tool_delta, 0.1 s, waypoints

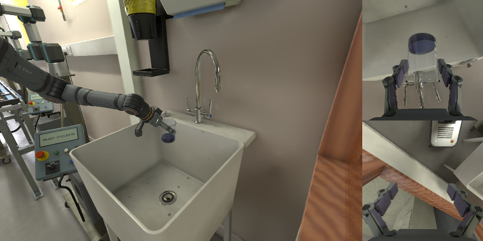R -340 8 -119, 0 100 0, 12 0 99, 106. L -84 346 716, 45 72 52, -65 -14 75, 69. Camera 1227, -2 40 92, 100 6 0

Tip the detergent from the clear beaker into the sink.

R500500500500500500500 L573487513482515549490
